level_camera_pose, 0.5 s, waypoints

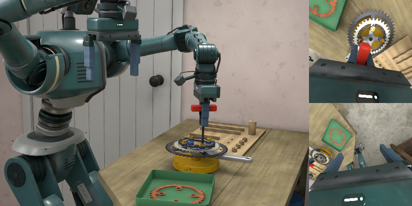R -90 133 996, 0 100 1, -75 0 -67, 110. L 157 329 1343, 0 100 0, -12 0 99, 18. Base. Camera 1339, 0 20 98, 100 -1 0
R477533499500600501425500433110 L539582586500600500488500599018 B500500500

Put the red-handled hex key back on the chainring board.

L544577594500600500477500597000 B499500500
